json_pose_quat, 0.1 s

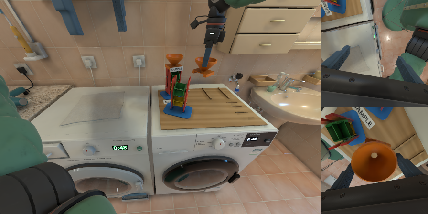R 702 24 1109, 1 0 -100, 100 -5 1, 95. L 345 233 1241, 0 0 -100, -100 -1 0, 110. Head 21 37. Camera 140 34 1244, 74 28 -61, 36 -93 0
{"right": {"position": [0.702, 0.024, 1.109], "rotation": [0.002, 0.723, 0.691, 0.004], "gripper": 0.095}, "left": {"position": [0.345, 0.233, 1.241], "rotation": [0.000, 0.711, -0.703, 0.001], "gripper": 0.110}, "head": [0.365, 0.654]}

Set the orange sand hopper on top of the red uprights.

{"right": {"position": [0.680, 0.039, 1.126], "rotation": [0.000, 0.667, 0.745, -0.001], "gripper": 0.085}}
